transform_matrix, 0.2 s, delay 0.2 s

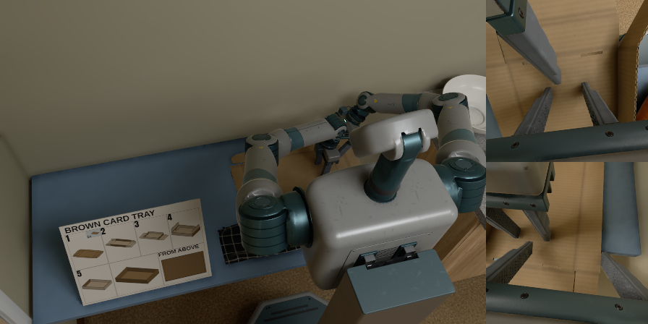R 627 -204 27, -9 55 -83, 99 -1 -12, 128. L 547 -164 15, 0 0 -100, -100 0 0, 56. Base. Camera -386 438 1550, 55 -17 -82, -24 -97 4
right matrix: 0.071 0.993 -0.093 0.627 0.835 -0.008 0.550 -0.204 0.545 -0.116 -0.830 0.027; gripper: 0.128
left matrix: 0.001 -1.000 -0.001 0.547 -1.000 -0.001 0.000 -0.164 0.000 0.001 -1.000 0.015; gripper: 0.056
base: 0.000 0.000 0.000

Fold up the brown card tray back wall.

right matrix: 0.071 0.991 -0.116 0.616 0.835 0.004 0.550 -0.204 0.545 -0.136 -0.827 0.040
left matrix: 0.008 -1.000 0.002 0.548 -1.000 -0.008 -0.001 -0.162 0.001 -0.002 -1.000 0.001
